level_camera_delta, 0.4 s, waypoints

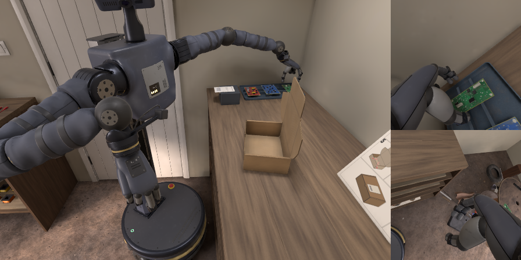R -146 425 365, -17 95 26, 53 31 -79, 37, tips 15 21 125, 24 72 125, 6 73 125, -10 40 66, -21 39 60. L 558 499 1271, 0 100 7, -100 0 0, 74, tips 15 -2 124, 24 -91 126, 6 -91 125, -10 -41 66, -21 -39 60. Base. Camera 1439, -3 55 83, 100 5 0

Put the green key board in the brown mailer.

R500500500500500500501t500500500i500500500m500500500r500500500l500500500 L500524504500501500487t500488500i499506500m500506500r500500499l500500499 B500500500
